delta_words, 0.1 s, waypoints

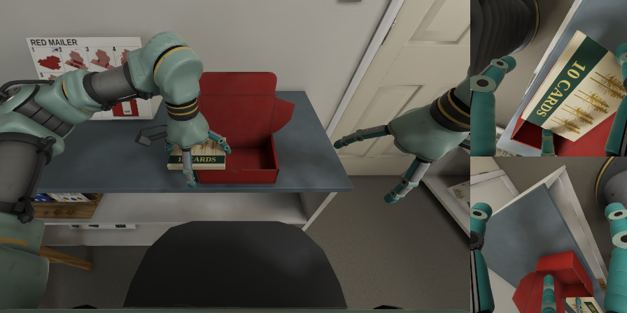R 309 298 250, 0 97 26, -87 13 -48, 142, tips 0 -82 147, 71 41 147, -71 41 147. L -103 360 289, -1 100 -7, -87 3 50, 142, tips 0 90 142, 48 -28 153, -80 -48 140. Base. Head 0 49. Camera 1273, 0 75 66, 100 0 0

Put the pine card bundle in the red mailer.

R left 1t500499500i500500500m500500500 L right 78 down 9 away 19 ccw 1 tipright 1 close 13t500483506i500500500m517523509 B499500500 E501499
